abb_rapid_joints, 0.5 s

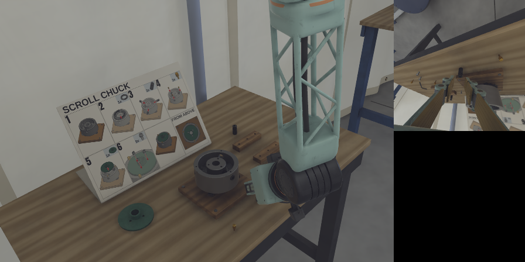R joints 30 50 136 84 -45 8, 358 -466 924, -36 -61 -71, 86 -50 0, 34. Torso joints 223. Camera 922 -4 1597, -52 -65 -56, -75 66 -8
MoveAbsJ [30.0,49.8,136.5,84.1,-45.4,8.5], vmax, fine, tool0;
g_MoveTo 34.1;
Set_torso [222.5];

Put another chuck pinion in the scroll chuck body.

MoveAbsJ [30.4,51.2,136.2,82.7,-45.5,10.0], vmax, fine, tool0;
g_MoveTo 9.1;
